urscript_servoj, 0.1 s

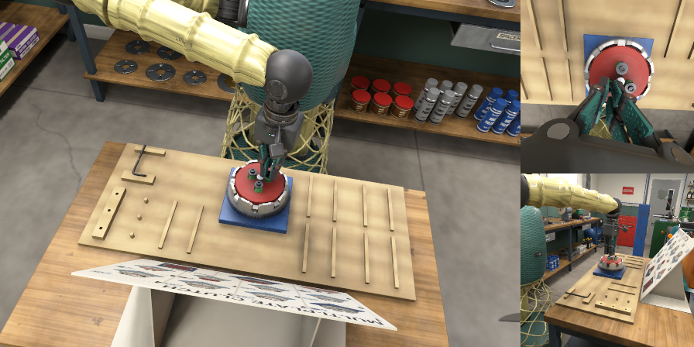R joints 119 24 79 105 -65 -85 -94, 640 55 124, 0 -1 -100, -15 -99 1, 8. Torso joints 470. Camera 1171 104 752, -62 -8 -78, -23 97 8
servoj([2.0686, 0.4235, 1.3754, 1.8386, -1.1295, -1.4857, -1.6421])
rq_move(237)
set_torso([0.470])

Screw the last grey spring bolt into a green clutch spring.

servoj([2.1221, 0.4029, 1.3113, 1.8268, -1.0828, -1.4367, -1.2075])
rq_move(255)
